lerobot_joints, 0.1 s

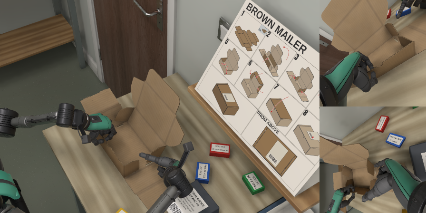R joints 77 57 -74 81 123 -59 54, 566 -167 913, -29 91 -28, 71 0 -70, 71, tips 15 -12 123, 15 105 124, 6 44 74, -10 40 66, -22 39 60. L joints 34 13 -43 118 0 -99 45, 476 24 847, 3 0 -100, -100 -1 -3, 0, tips 18 -35 105, 20 -49 106, 7 -45 62, -10 -42 56, -22 -42 51. Torso joints 212. Base. Camera 153 -888 2083, 34 57 -74, 85 -52 -1
{"right_j1.pos": 76.7, "right_j2.pos": 57.2, "right_j3.pos": -73.7, "right_j4.pos": 81.3, "right_j5.pos": 123.0, "right_j6.pos": -58.6, "right_j7.pos": 54.1, "right_grip.pos": 74, "right_thumb_x.pos": 14.8, "right_thumb_y.pos": -12.1, "right_thumb_z.pos": 123.0, "right_index_x.pos": 14.9, "right_index_y.pos": 105.0, "right_index_z.pos": 123.9, "right_middle_x.pos": 6.4, "right_middle_y.pos": 43.7, "right_middle_z.pos": 74.2, "right_ring_x.pos": -9.7, "right_ring_y.pos": 40.4, "right_ring_z.pos": 65.9, "right_little_x.pos": -21.6, "right_little_y.pos": 39.1, "right_little_z.pos": 59.7, "left_j1.pos": 34.2, "left_j2.pos": 13.0, "left_j3.pos": -42.6, "left_j4.pos": 117.8, "left_j5.pos": -0.1, "left_j6.pos": -99.3, "left_j7.pos": 44.7, "left_grip.pos": 0, "left_thumb_x.pos": 18.1, "left_thumb_y.pos": -34.8, "left_thumb_z.pos": 105.3, "left_index_x.pos": 20.1, "left_index_y.pos": -49.2, "left_index_z.pos": 106.0, "left_middle_x.pos": 6.9, "left_middle_y.pos": -45.0, "left_middle_z.pos": 62.4, "left_ring_x.pos": -10.1, "left_ring_y.pos": -42.1, "left_ring_z.pos": 56.1, "left_little_x.pos": -21.9, "left_little_y.pos": -41.7, "left_little_z.pos": 51.1, "t1.pos": 211.7, "forward.pos": 0.0, "left.pos": 0.0, "turn_left.pos": 0.0}

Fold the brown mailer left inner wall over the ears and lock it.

{"right_j1.pos": 76.9, "right_j2.pos": 56.7, "right_j3.pos": -73.8, "right_j4.pos": 80.7, "right_j5.pos": 122.8, "right_j6.pos": -58.8, "right_j7.pos": 54.0, "right_grip.pos": 76, "right_thumb_x.pos": 14.8, "right_thumb_y.pos": -14.1, "right_thumb_z.pos": 123.0, "right_index_x.pos": 15.9, "right_index_y.pos": 108.0, "right_index_z.pos": 122.9, "right_middle_x.pos": 6.4, "right_middle_y.pos": 43.7, "right_middle_z.pos": 76.2, "right_ring_x.pos": -9.8, "right_ring_y.pos": 40.5, "right_ring_z.pos": 66.3, "right_little_x.pos": -20.9, "right_little_y.pos": 39.0, "right_little_z.pos": 59.7, "left_j1.pos": 33.7, "left_j2.pos": 13.2, "left_j3.pos": -43.0, "left_j4.pos": 116.7, "left_j5.pos": -0.3, "left_j6.pos": -98.0, "left_j7.pos": 44.9, "left_grip.pos": 0, "left_thumb_x.pos": 19.4, "left_thumb_y.pos": -46.9, "left_thumb_z.pos": 98.3, "left_index_x.pos": 22.1, "left_index_y.pos": -35.5, "left_index_z.pos": 97.2, "left_middle_x.pos": 6.9, "left_middle_y.pos": -45.0, "left_middle_z.pos": 62.3, "left_ring_x.pos": -10.6, "left_ring_y.pos": -41.6, "left_ring_z.pos": 56.6, "left_little_x.pos": -21.4, "left_little_y.pos": -41.3, "left_little_z.pos": 51.4, "t1.pos": 211.2, "forward.pos": 0.0, "left.pos": 0.0, "turn_left.pos": 0.0}
